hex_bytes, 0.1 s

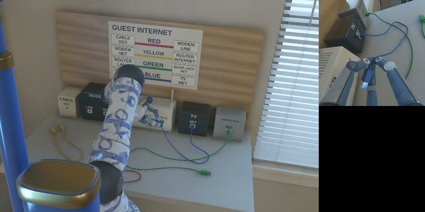R 32 758 1267, 82 57 10, -37 65 -66, 0, tips 0 -6 148, 5 3 149, -6 3 149. Base. Camera 848, 2 47 88, 100 -4 0

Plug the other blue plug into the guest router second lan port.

7E18427FC702705875AEB8008177E37E57EE7D381B7F47D3800800800
